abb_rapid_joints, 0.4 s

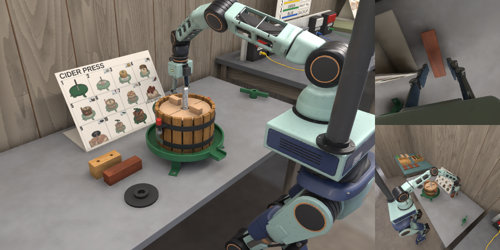R joints -11 71 -33 58 36 60 -22, 678 -50 47, 0 0 -100, 0 -100 0, 58. Torso joints 355. Base. Camera -310 859 671, 63 -61 -49, -69 -72 1
MoveAbsJ [-10.8,71.0,-32.9,58.1,36.4,59.9,-21.7], vmax, fine, tool0;
g_MoveTo 58.4;
Set_torso [355.1];
Set_base [0.0,0.0,0.0];

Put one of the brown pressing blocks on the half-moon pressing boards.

MoveAbsJ [-10.8,71.0,-32.9,58.2,36.4,59.8,-21.7], vmax, fine, tool0;
g_MoveTo 18.4;
Set_base [0.0,0.2,0.0];
